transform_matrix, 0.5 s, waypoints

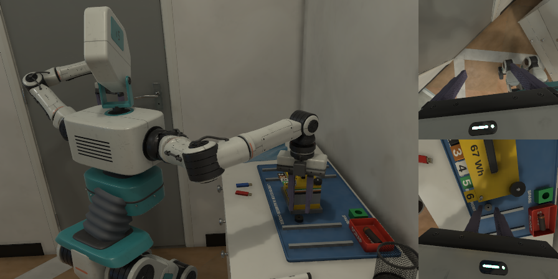R 118 -635 57, 0 0 -100, 15 -99 0, 34. L 334 338 157, 0 0 -100, 0 -100 0, 128. Base. Camera -716 -867 610, 79 50 -37, 52 -85 -6
right matrix: 0.989 0.150 -0.002 0.118 0.150 -0.989 -0.001 -0.635 -0.003 0.001 -1.000 0.057; gripper: 0.034
left matrix: 1.000 0.001 0.001 0.334 0.001 -1.000 0.000 0.338 0.001 0.000 -1.000 0.157; gripper: 0.128
base: 0.000 0.000 0.000

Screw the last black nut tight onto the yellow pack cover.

right matrix: 0.995 0.100 -0.003 0.118 0.100 -0.995 0.000 -0.635 -0.003 0.000 -1.000 0.025
left matrix: 1.000 0.001 0.000 0.334 0.001 -1.000 0.000 0.338 0.000 0.000 -1.000 0.157
